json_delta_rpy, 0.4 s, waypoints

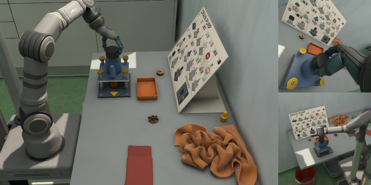R 321 303 173, 0 0 -100, 88 -47 0, 51, tips 12 8 105, 18 72 105, 3 72 105. Base. Camera 410 -754 809, 1 77 -63, 100 -3 -1

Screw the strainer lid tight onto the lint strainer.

{"arm": {"position": {"x": 0.0, "y": -1.2, "z": 0.4}, "rotation": {"roll": 0.0, "pitch": 0.0, "yaw": -5.7}, "grip": 0.46, "thumb": {"thumb_x": 1.3, "thumb_y": 15.2, "thumb_z": -1.6}, "index": {"index_x": -0.9, "index_y": -10.2, "index_z": -0.6}, "middle": {"middle_x": 0.2, "middle_y": -5.4, "middle_z": -0.7}}}
